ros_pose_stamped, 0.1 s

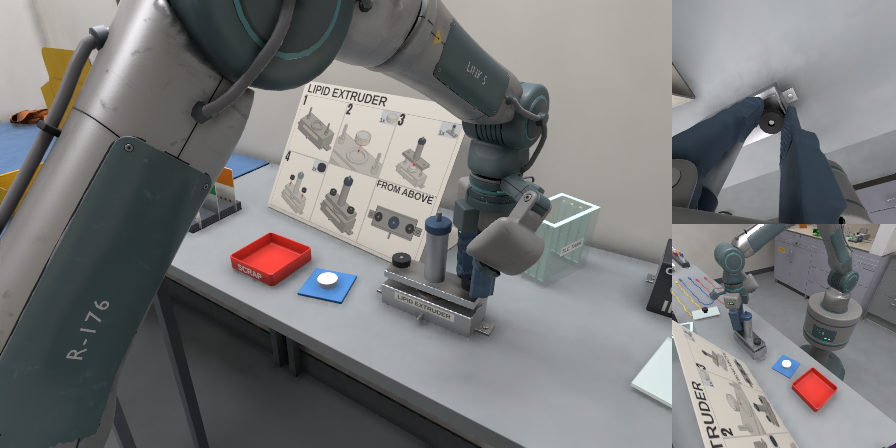R 560 -302 76, 0 1 -100, -90 -44 0, 27. Camera -7 -267 473, 84 26 -47, 28 -96 -4
pose: {position: {x: 0.5599, y: -0.3017, z: 0.0762}, orientation: {x: -0.850, y: 0.527, z: 0.003, w: 0.001}}
gripper: {position: 0.0267}

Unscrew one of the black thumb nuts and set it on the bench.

pose: {position: {x: 0.5609, y: -0.3036, z: 0.0767}, orientation: {x: -0.870, y: 0.494, z: -0.002, w: 0.002}}
gripper: {position: 0.0417}
